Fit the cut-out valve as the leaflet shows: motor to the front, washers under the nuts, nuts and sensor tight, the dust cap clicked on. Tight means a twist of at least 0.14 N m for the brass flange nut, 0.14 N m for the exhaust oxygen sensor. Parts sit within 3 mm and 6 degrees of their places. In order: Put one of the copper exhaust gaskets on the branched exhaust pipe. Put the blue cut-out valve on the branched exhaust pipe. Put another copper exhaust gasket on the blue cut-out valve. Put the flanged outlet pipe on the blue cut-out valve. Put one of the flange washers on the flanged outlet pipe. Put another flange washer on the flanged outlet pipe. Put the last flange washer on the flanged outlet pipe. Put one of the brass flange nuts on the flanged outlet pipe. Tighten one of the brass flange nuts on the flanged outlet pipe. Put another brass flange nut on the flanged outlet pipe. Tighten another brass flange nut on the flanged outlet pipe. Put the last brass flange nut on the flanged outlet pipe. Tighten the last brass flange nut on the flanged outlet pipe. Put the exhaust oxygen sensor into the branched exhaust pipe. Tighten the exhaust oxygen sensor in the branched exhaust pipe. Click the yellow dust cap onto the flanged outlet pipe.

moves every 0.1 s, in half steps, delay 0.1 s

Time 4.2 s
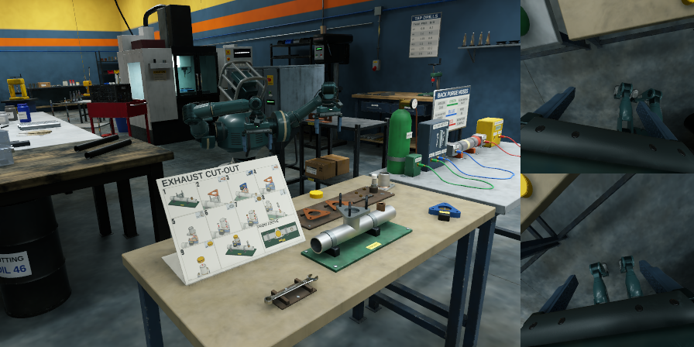C517 R494598676500600500404500473110e419554681 L583588717499600501403500474110e594546790

hold
R500496500 L500496500
R500484500e500484500 L500484500e500484500
R500470500e500468500 L500468500e500468500
R500456500e500458500 L500456500e500458500
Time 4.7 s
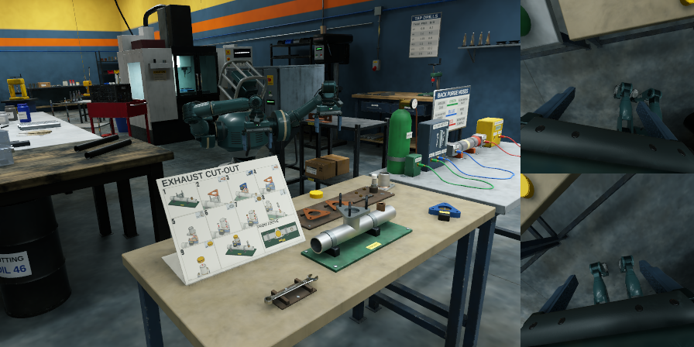C517 R494595676500600500404500473110e420552681 L583586717499600501403500474110e594545790

R500448500e502454502 L500448500e498454500
R500448500e502454502 L500448500e498452500
R500456500e500456500 L500456500e498456500
R500460500e500460500 L500462500e500460500
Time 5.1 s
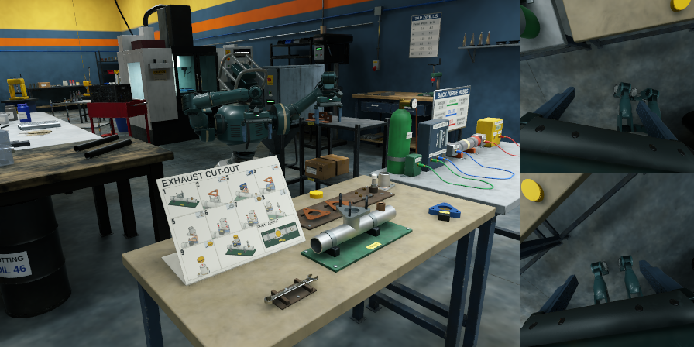C517 R494584676500600500404500473110e420543681 L583575717499600500403500474110e594536790

R500462500e500462500 L500462500e500462500
R500462500e500462500 L500462500e500462500
R500462500e500462500 L500462500e500462500
R500462500e500462500 L500462500e500462500
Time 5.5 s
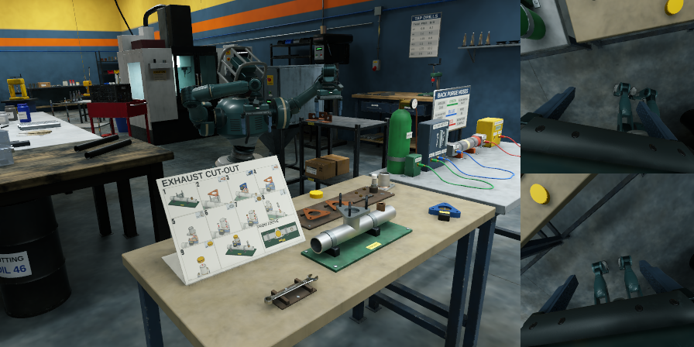C517 R494577676500600500404500473110e420534681 L583568717499600500403500474110e594527790

R500464500e500462500 L500464500e500462500
R500470500e498464498 L500470500e502464500
R500482500e498474496 L500482500e504474500
hold
